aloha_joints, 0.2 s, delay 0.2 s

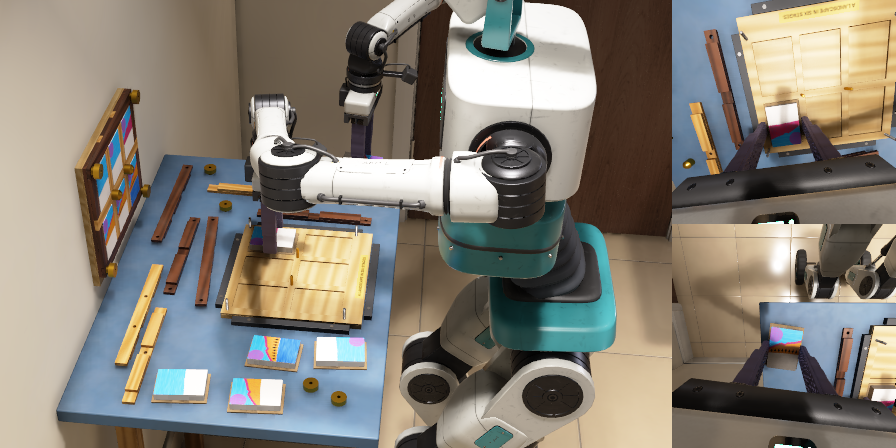R joints 61 81 -79 137 -106 81 -115, 291 -307 55, 1 0 -100, 14 99 0, 54. L joints 84 -3 -102 75 -93 77 -101, 432 -76 31, 0 0 -100, 0 100 0, 65. Torso joints 307. Base. Camera 174 1424 1207, 8 -79 -60, -99 -11 1
[1.470, -0.047, -1.778, 1.315, -1.618, 1.351, -1.761, 0.51, 1.065, 1.414, -1.370, 2.392, -1.850, 1.420, -2.010, 0.42, 0.307, 0.000, 0.000, 0.000]

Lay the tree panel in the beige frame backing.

[1.523, -0.029, -1.740, 1.353, -1.581, 1.397, -1.751, 0.58, 1.100, 1.267, -1.317, 2.411, -1.806, 1.543, -1.504, 0.34, 0.307, 0.000, 0.000, 0.000]
